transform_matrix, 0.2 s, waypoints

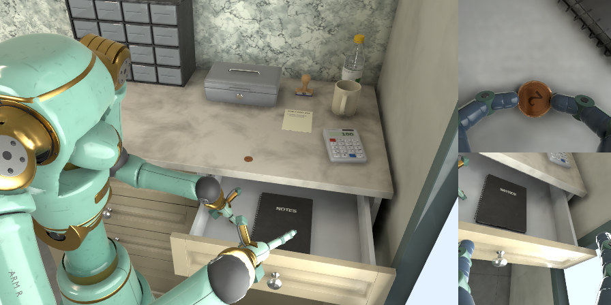R 403 -19 1009, 25 87 -43, 87 0 50, 83, tips 0 -50 96, 0 49 97. L 294 239 764, 33 33 -88, 71 -71 0, 20, tips 0 16 85, 0 -15 85. Camera 431 -496 1562, -16 78 -60, 98 21 0
right matrix: -0.432 0.866 0.253 0.403 0.500 -0.004 0.866 -0.019 0.751 0.500 -0.432 1.009; gripper: 0.083; thumb: 0.000 -0.050 0.096; index: 0.000 0.049 0.097
left matrix: 0.626 0.705 0.333 0.294 0.623 -0.709 0.330 0.239 0.469 0.001 -0.883 0.764; gripper: 0.020; thumb: 0.000 0.016 0.085; index: 0.000 -0.015 0.085

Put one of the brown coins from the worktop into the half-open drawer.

right matrix: -0.432 0.866 0.253 0.403 0.501 -0.003 0.865 -0.019 0.750 0.500 -0.433 1.009
left matrix: 0.626 0.705 0.333 0.293 0.624 -0.709 0.330 0.239 0.469 0.002 -0.883 0.758; gripper: 0.005; thumb: 0.000 0.013 0.083; index: 0.000 -0.012 0.083
